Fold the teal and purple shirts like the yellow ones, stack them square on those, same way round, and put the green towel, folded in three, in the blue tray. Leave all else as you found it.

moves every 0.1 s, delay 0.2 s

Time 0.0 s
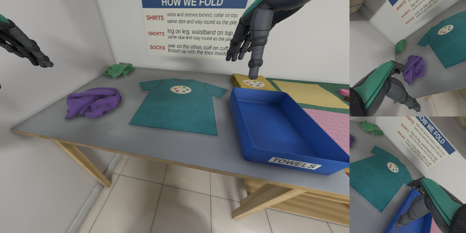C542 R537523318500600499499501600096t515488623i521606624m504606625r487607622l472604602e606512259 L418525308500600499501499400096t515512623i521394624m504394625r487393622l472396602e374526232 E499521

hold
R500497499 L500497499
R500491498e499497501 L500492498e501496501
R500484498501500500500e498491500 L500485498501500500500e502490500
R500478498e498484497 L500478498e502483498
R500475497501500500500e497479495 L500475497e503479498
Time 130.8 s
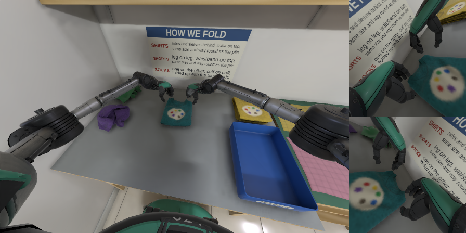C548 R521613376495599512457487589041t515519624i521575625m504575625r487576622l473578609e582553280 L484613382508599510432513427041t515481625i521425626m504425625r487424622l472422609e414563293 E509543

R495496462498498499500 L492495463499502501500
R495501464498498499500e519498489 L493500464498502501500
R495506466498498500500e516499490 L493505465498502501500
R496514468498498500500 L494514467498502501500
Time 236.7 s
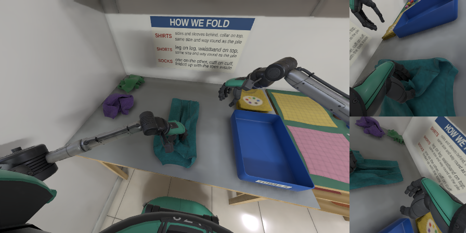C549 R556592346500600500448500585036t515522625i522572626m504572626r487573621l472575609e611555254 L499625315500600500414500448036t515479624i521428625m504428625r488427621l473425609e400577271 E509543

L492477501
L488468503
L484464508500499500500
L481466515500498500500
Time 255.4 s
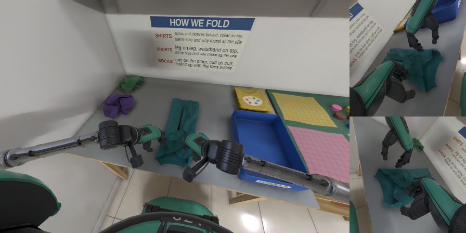C549 R512617294498600503452497587036t515521624i521572626m504572625r487573622l472575609e606574244 L477617301502600502424503435036t515479624i521428625m504427625r488427621l473425609e378558254 E509543

hold
hold
hold
R498501502502500501500 L500502500e499497503
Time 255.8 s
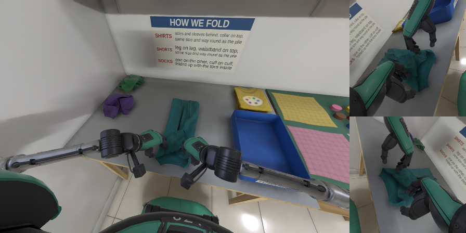C549 R511618292498600503452497587036t515521624i521572626m504572625r487573622l472575609e606574243 L478618298502600502424503435036t515479624i521428625m504427625r488427621l473425609e379559254 E509543

R496503505503500502500 L500505499e499499501
R493504507505500503500 L500509497
R492504510506500503500 L500511496
R492506509507500503500 L500512496
R494508507506500503500 L500512497
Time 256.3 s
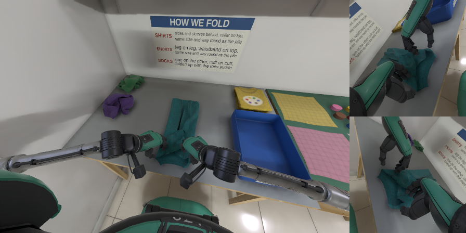C549 R509619295496600508452491587036t515521624i521572626m504572625r487573622l472575609e605576243 L478620298502600502424503435036t515479624i521428625m504427625r488427621l473425609e379559254 E509543

R497511503505500503500e500503495 L500512498
R499513500 L500512498501500499500
R501511499 L500510499
R501507498
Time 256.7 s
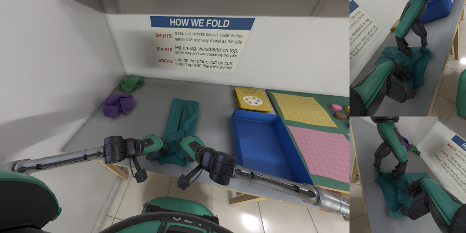C549 R507623297492598515452483586036t515521624i521572626m504572625r487573622l472575609e605578241 L478625297502600502424503435036t515479624i521428625m504427625r488427621l473425609e379561253 E509543

R503503496 L500504499
R505501492
R507501488
R509501486
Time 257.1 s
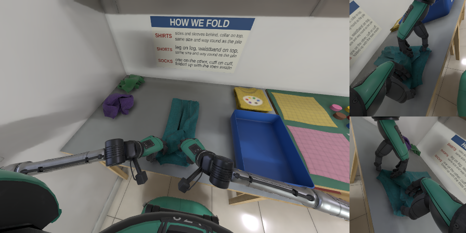C549 R508625296492598516453482586035t515522624i521572626m504572625r487573622l472575609e606578240 L478627297504600504424505435036t515479624i521428625m504428625r488427621l473425609e379562253 E509543

R510501485t500498500 Lm501500501
R509500485t500497501
R507500488
R505500492
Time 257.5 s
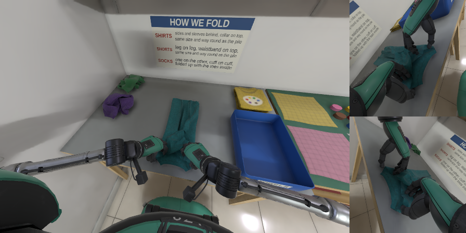C549 R511625290492598516453482586035t515522624i521572626m504572625r487573622l472575609e609575234 L478627297503600504424505435036t515479624i521428625m504428625r488427621l473425609e379562253 E509543

R503500496 Lt500499500
Rt500501499 Li500499501
Lm500499501
hold
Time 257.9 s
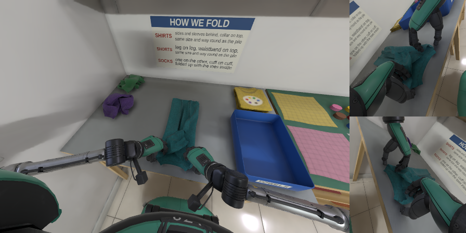C549 R513625287492598516453482586037t515520625i521572626m504572625r487573622l472575609e611574232 L478626297503600504424505435036t515479624i521428625m504428625r488427621l473425609e379562253 E509543

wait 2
R500502503497500498500 Li501498500m500498500
R499504505493500497500
R499505506492500496500
R499505505492500495500
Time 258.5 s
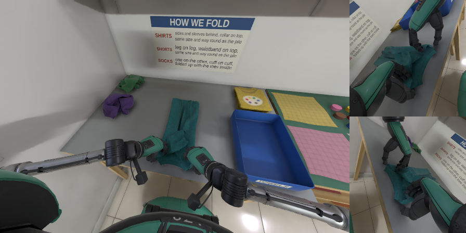C549 R513626288494599512452487587036t515521624i521572626m504572625r487573622l472575609e610575235 L478626297504600504424505435036t515479624i521428626m504428625r488427621l473425609e379562253 E509543

R500505503t500501501
R500504502 Lt501499500i500499500
R501504501499500500500i500501500
Rt499502500 Lm499499501
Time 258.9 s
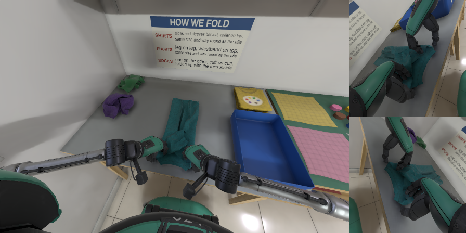C549 R513627289498600505452495587036t515520625i521571626m504572625r487573622l472575609e608576239 L478627297504600504424505435036t515479624i521427626m504427625r488427621l473425609e379562253 E509543

Rm500501501
L499504500
Rt500507500i500495500m500496501r500495500l500495500 Lt501495500i500505500m500505500r500505500l500505500
Rm500495500
Ri500495500m500495500r500495500l500495500 Li500505500m500505500l500505500
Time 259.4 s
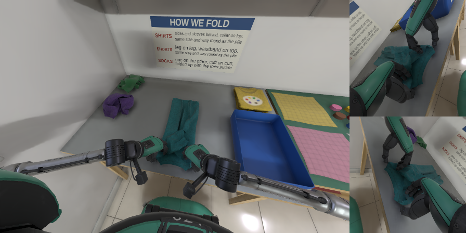C549 R513627289497600504451496587035t515520625i521571625m504571625r487572622l472574609e607576239 L478626297504600504424505435035t515478624i521428625m504428625r488428621l473426609e379561253 E509543

Rt500507500i500494500m500495500r500495500l500495500 Lt500496500i500506500m500505500r500505500l500505500
Rt500507499m500495500r500495500l500495500 Lt500496500m500505500l500505500
Rt500508499i500494500m500495500r500495500l500495500 Lt500496500i500506500m500505500r500505500l500505500
Rt500507500i500493500m500495500r500494500l500495500 Lt500496500i500507500m500505500r500505500l500505500
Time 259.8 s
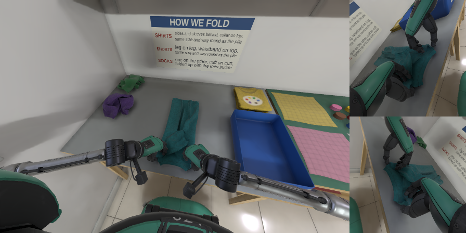C549 R512627289497600504451495587023t515527625i521565626m504565625r487565622l472567609e607576239 L478626297504600504424506435024t515473624i521433626m504434625r488435621l473433609e379562253 E509543

Rt500504500m500495500r500495500l500495500 Lt500496500i500507499m500505500r500505500l500505500
Rt500505500i500492499m500495500r500494500l500495500 Lt500496500i500508499m500505500r500505500l500505500
Rt500506500i500497499m500494500r500494500l500494500 Lt500496500i500502499m500505500r500505500l500505500
Rm500494500r500494500l500494500 Lt499496500m500505500r500505500l500505500
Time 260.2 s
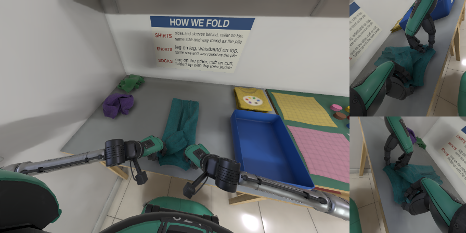C549 R512626289497600505451494587012t515534625i521561626m504560626r487559622l472561609e607576239 L478626297504600504424506435015t516468624i522438626m504439625r488440622l473439609e379561253 E509543

Rt500506500m500494500r500494500l500494500 Lt499495500m500505500r500505500l500505500
Rt500506499m500499499r500494500l501494500 Lt499495500m501500500r500505500l500505500
Rt500508499r500494500l501494500 Lt500495500r500505500l500505500
Lt500494500r500505500l500505500
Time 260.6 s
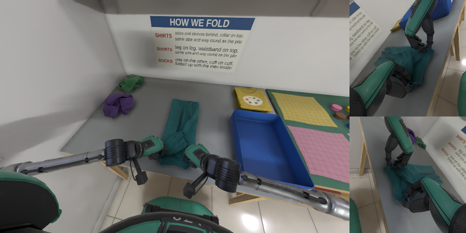C549 R512626289497600505451494587004t515539625i521559626m504556626r487551622l472553610e607576239 L478626297504600504424506435009t515464625i521439625m504442625r488446622l473445609e379562253 E509543

Lt500494499i499500500r500505500l500505500
Rt500505499m501500500r500503500l500501500 Lt500493499l500503500
Rt501513495i500492498m500496499r500505500l500505500 Lt499493499
Rt502524488i499486495m500493497
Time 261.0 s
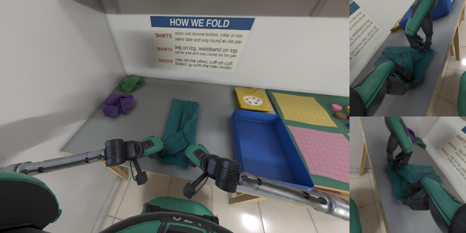C549 R512627289497600505451495587002t516542625i521560626m504558625r487548622l473550609e607576239 L478626297504600504424506435005t516459625i521438625m504441625r488452622l472451609e379561253 E509543

Rt504532483i499481493m500490496 Lt499494499
Lt501488495i500506498m500503499r500492500l500492500
Rt503530484 Lt502476489i500512496m500506498
Lt503469483i499517494m500509497
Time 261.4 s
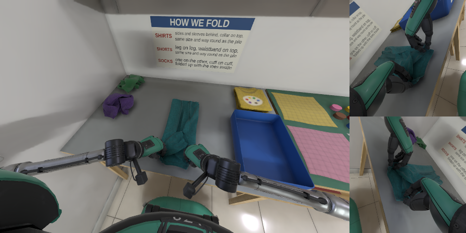C549 R513627289497600505451494587000t516545624i522559626m504558625r487552622l473554609e608576239 L478626297504600504424506435002t516456625i521438625m504441625r488452622l473450609e379561253 E509543

hold
Lm500508497
Lt503472484
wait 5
R502500501499500499500 L499500503499499501500
R502495505 L499494506
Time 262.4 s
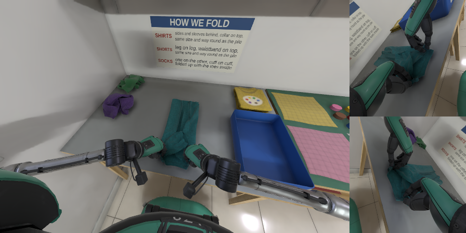C549 R512627289497600505451494587000t516545624i522559626m504558625r487552622l473554609e607576239 L478627297504600504424506435000t516453623i520438625m503441625r488445622l473443609e379562253 E509543

R502487510499499499500 L500487511499499501500
R502480514e501490513 L501480513499499501500
R502476514i498482492e501489514 L503477514500498501500
R502476513 L503476513
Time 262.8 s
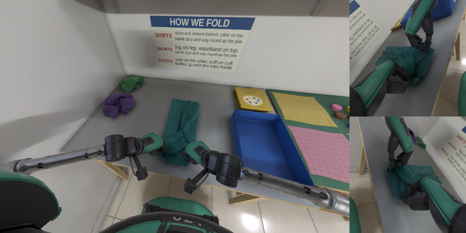C549 R513622292498600504451496587000t516546624i522559626m503557625r487552622l473554609e608574241 L478622300503600502425504434000t516452623i520437625m503442625r488445622l473443609e380561254 E509543

R502476512 L503476512500499500500
R502475513 L503474513
R502476513500501500500 L503475513
R502477514 L503476514
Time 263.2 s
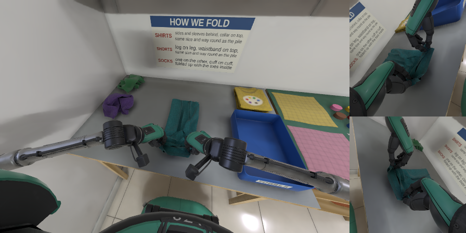C549 R514612298498600504451496587000t516546624i522559626m503557625r487552622l473554609e608570246 L479612305502600503426504433000t516452623i520437625m503442625r488445622l473443609e381560258 E509543

R502478515 L503478514500499500500
R502478516 L503479515
R503479517 L503480517
R504480518 L503480518
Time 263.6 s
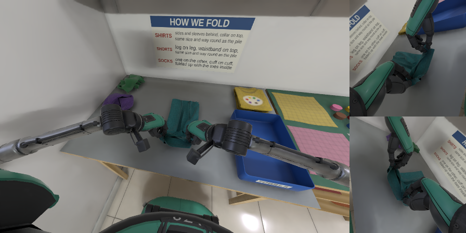C549 R515603304498600503451496587000t516546624i522559626m503557625r487552622l473554609e607567250 L481603311503600503427504432000t516452623i520437625m503442625r488445622l473443609e383561262 E509543

R504481519 L504481520
R504482520 L504482520
R504482520 L504482520
R504483520e498489511 L504482519
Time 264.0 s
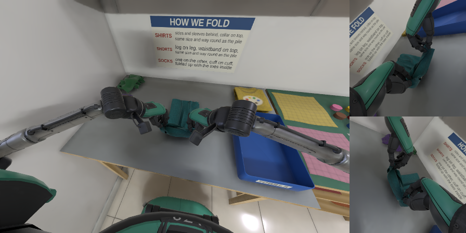C549 R516596311498600503451496587000t516546624i522559626m503557625r487552622l473554609e606564254 L482596319502600503427504432000t516452623i520437625m503442625r488445622l473443609e386562268 E509543

R503485516 L503485517
R503489512 L502489512
R502494506 L501494506
hold
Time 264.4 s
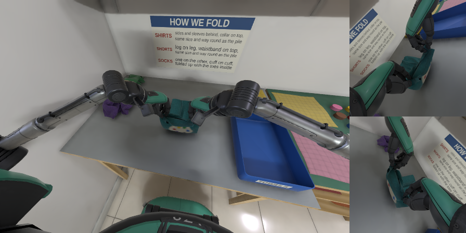C549 R518590318498600503451496587000t516546624i522559626m503557625r487552622l473554609e606561258 L483590325502600503427504432000t516452623i520437625m503442625r488445622l473443609e390563272 E509543

hold
hold
hold
hold
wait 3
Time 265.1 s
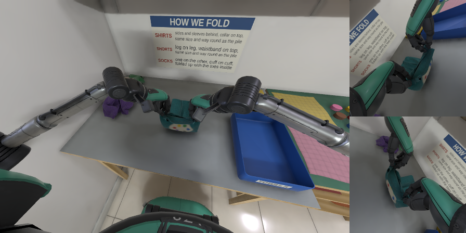C549 R518589319498600503451496587000t516546624i522559626m503557625r487552622l473554609e606560258 L484589326502600503427504432000t516452623i520437625m503442625r488445622l473443609e391563273 E509543

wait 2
R501498506 L501498506
R503497513 L503497512
R504495521 L505495521
R505493526 L506493526
R506492529 L506492529
R507493530 L506493529500500500500
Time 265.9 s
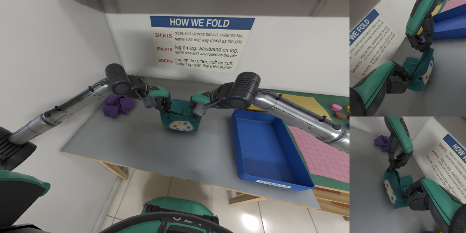C549 R519588325498600503451496587000t516546624i522559626m503557625r487552622l473554609e604560261 L485588332502600503427504432000t516452623i520437625m503442625r488445622l473443609e395564277 E509543

R506495529 L506495529
R506497528 L506497528
R506501527501501500500 L506502527501499499500
R506506526502502500500 L505506527
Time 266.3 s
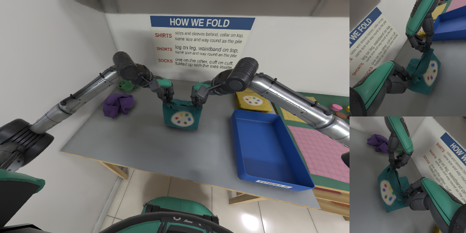C549 R522586336498600503451496587000t516546624i522559626m503557625r487552622l473554609e601558265 L487586344502600502427503432000t516452623i520437625m503442625r488445622l473443609e402565284 E509543

R506511526502502501500 L505511526502499499500
R506515525502501501500 L505514526502499499500
R505518525502501501500 L505519525502498498500
R505521524502501501500 L505520524
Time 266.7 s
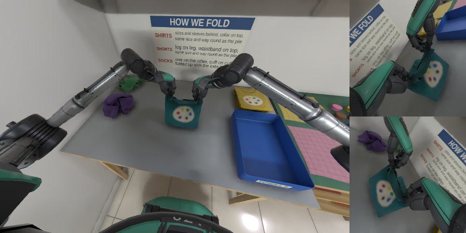C549 R524589347497600505453495588000t516546624i522559626m503557625r487552622l473554609e598559267 L489589355504600504428505431000t516452623i520437625m503442625r488445622l473443609e408566287 E509543

R505521522502502501500 L505522523502499498500
R505521521503502501500 L505521522502499499500e511503504
R504521519 L504522519502498499500
R504522518502501501500 L504522518
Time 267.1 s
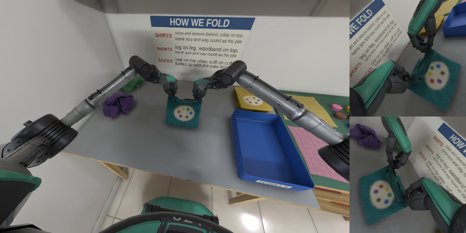C549 R526597357496600507455492589000t516546624i522559626m503557625r487552622l473554609e594562269 L492597365506600506429508430000t516452623i520437625m503442625r488445622l473443609e413568289 E509543

R504523516e492504503 L503524517501498499500
R503525515502502500500e492505503 L503525516502499499500
R503526515502502500500 L503526515502499499500
R503526514502502501500 L503526514501498499500
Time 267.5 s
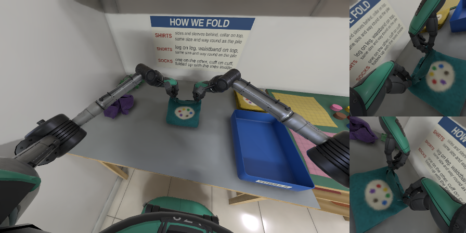C549 R528607364495600509456490589000t516546624i522559626m503557625r487552622l473554609e590564270 L493606372507600507431510429000t516452623i520437625m503442625r488445622l473443609e418570290 E509543

R503521512 L502520512501498499500
R502515508 L502515509
R501507504 L501508505
hold
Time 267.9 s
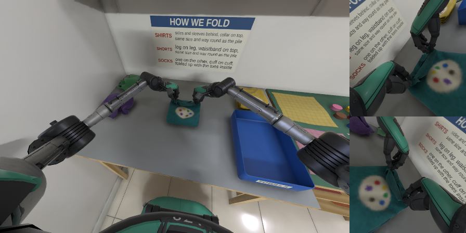C549 R528616369495599510458488590000t516546624i522559626m503557625r487552622l473554609e586567271 L494616377508599508432512428000t516452623i520437625m503442625r488445622l473443609e423572290 E509543

R500500500
hold
hold
hold
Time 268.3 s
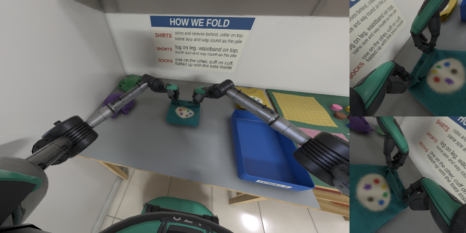C549 R529617370495599511458488590000t516546624i522559626m503557625r487552622l473554609e586567271 L494617378508599509432512428000t516452623i520437625m503442625r488445622l473443609e423572291 E509543

R500501500 L500501500
R500504500501501500500 L501504500501500499500
R500507501 L501507501
R500509501501500500500 L500509501
R501510502 L500509502
R501510501501500501500 L500510501
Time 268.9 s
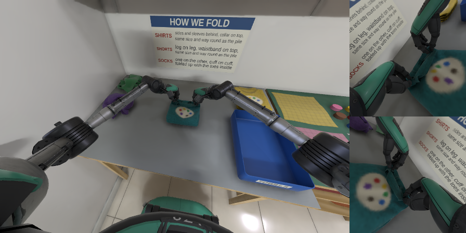C549 R529619371495599512458487590000t516546624i522559626m503557625r487552622l473554609e585568271 L494619379509599510432513428000t516452623i520437625m503442625r488445622l473443609e424573290 E509543

R500508501 L501508501501500499500
R500506501 L500506501
hold
R500501500 L499502500
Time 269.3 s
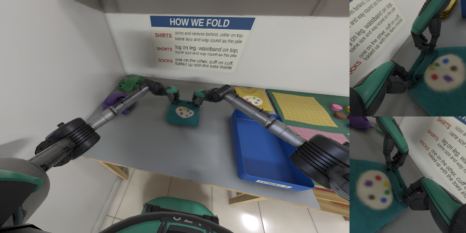C549 R529623371494599513458486590000t516546624i522559626m503557625r487552622l473554609e584569271 L495623379510599510432514428000t516452623i520437625m503442625r488445622l473443609e425574290 E509543

hold
hold
L500500500
hold
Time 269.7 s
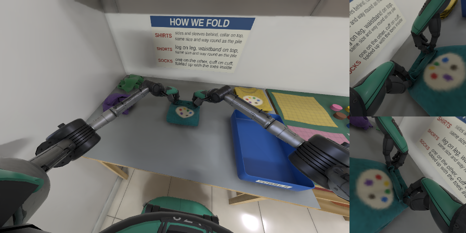C549 R529623371494599513458486590000t516546624i522559626m503557625r487552622l473554609e584569271 L494623379510599511432514428000t516452623i520437625m503442625r488445622l473443609e425574290 E509543

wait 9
Rt503526486i498484493m501493496r500501500l499501500 Lt502477487i500516494m501506497r500499500l500499500
Rt501508495i498495497m501501499r500508500l499507500 Lt501495496i501507497m501498499r499492500l499492501
Rt499484501i499508500m500512500r500516500l499517500 Lt499518501i501495499m501489500r500489500l499489501
Rt499476501i499513500m500512500r500520500l499518500 Lt499528502i500490500m500487500r500487500l500487500
Rt499472501i500514500m500515500r501513500l501513500 Lt498530502i500487501m500486501r501491500
Rt500483500i500511500m500508500r500507499l501507499 Lt499524500i500492501m500493501r500492500l501492499
Rt500494500i500505500m500504500 Lt499508500i500498500r500495500
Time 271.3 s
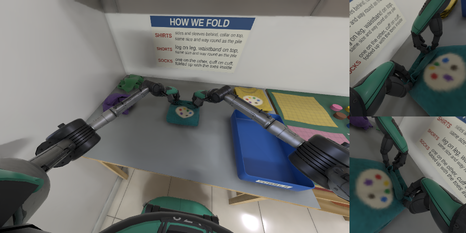C549 R529623371494599513458486590023t515530624i521569625m504568625r487570622l471571610e584569271 L494623379510599511432514428024t516470624i521431625m504431625r488433622l472431610e425574290 E509543

Ri500500501r500501500 Lt500501500
Ri500498500m500499500 Lt500496501
Lt500497500r500501500
R500500501 L500500501t500493500i500502500m500502500r500505500l500505500
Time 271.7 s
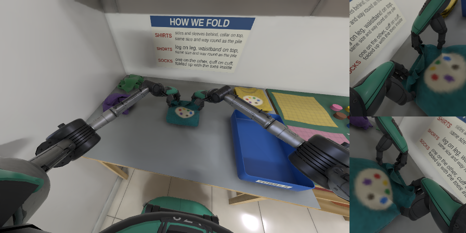C549 R529623371494599513458486590040t515520624i521575626m504574625r487574622l472576609e584570271 L494623379510599511432514428042t515483624i521426625m504426625r488427622l473425609e425574290 E509543

R501500504i500499500 L501500504t501491499i500504500
R501500509501500500500 L502500508501500499500t501493499m500503499r500504500
R502498513502500501500 L502498512502500498500r500504500l500504500
R503496514503500501500 L502496514i500501500m500503500
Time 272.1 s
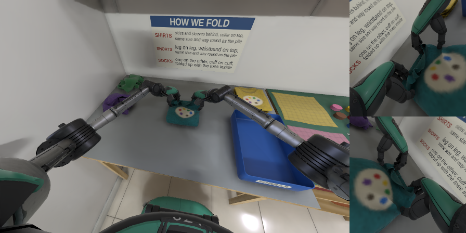C549 R529623372494599513458486590038t515520624i521574625m504573625r488574622l472576609e583569272 L495623381510599511432514428032t515475624i521429625m504428625r488431622l473429609e426574290 E509543

R504492512 L501491513501500499500t499501500
R503488508 L500488509r500502500l500502500
R502485504500501500500 L499485505500499500500t499502501
R501483501499502500500 L499484501499498501500
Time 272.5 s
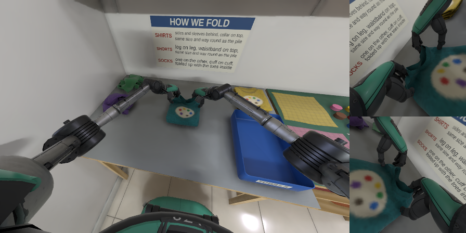C549 R530621377493599516459483589038t515520624i521573625m504573625r488574622l472576609e581568273 L495621386512599512433517428028t515474623i521431625m504431625r488434622l473432609e429572292 E509543

R501483499498503499500 L499483499498497502500t500505501i500496500m500496500r500491500l500491500
R501483498497503499500 L499483498498497502500
R500483498497503499500 L499483498498497502500m500496500
R500484498497503499500 L499485498498497502500
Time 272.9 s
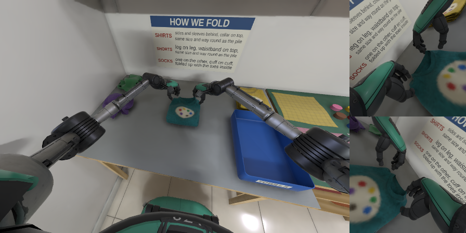C549 R531615378494599514461485591038t515520624i521573625m504573625r488574622l472576609e582565274 L495615386510599511435515426033t515477624i521429625m504429625r488431622l473429609e428570294 E509543

R500488498497502499500e502491504 L500487498498497502500
R500492498498501499500 L500491499
hold
hold
